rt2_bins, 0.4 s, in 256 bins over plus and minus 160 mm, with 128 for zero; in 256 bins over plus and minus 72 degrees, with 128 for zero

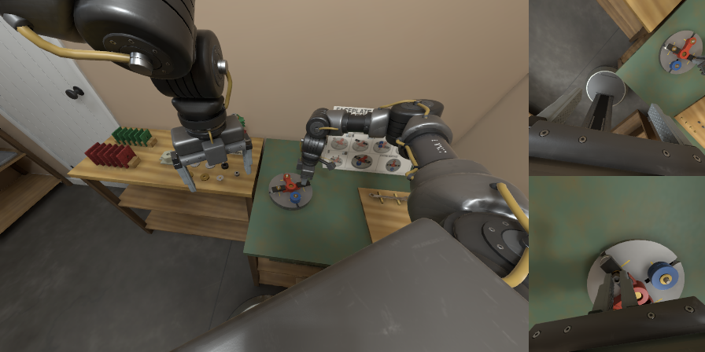R 508 -394 67, 0 0 -100, -80 61 0, 12. L 384 -45 389, 0 0 -100, 0 -100 0, 110. Base. Camera 122 -32 673, 60 -26 -76, -40 -92 0

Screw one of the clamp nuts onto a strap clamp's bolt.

0 127 128 128 128 128 59 255 128 128 128 128 128 128 0 128 128 128
